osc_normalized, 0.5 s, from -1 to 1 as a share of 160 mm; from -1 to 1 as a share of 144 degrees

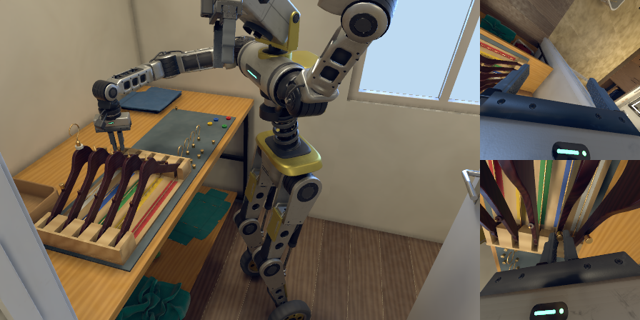R 548 -160 539, 0 0 -100, 98 -19 0, 13. L 302 305 957, 19 35 -92, 12 92 37, 110. Base. Camera 498 940 1166, -29 -78 -56, -94 34 0

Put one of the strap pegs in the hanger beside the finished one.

[-0.005, -0.011, -0.018, 0.000, 0.000, 0.000, 1.00, 0.000, 0.000, 0.000, 0.000, 0.000, 0.000, -1.00, 0.000, 0.000, 0.000]
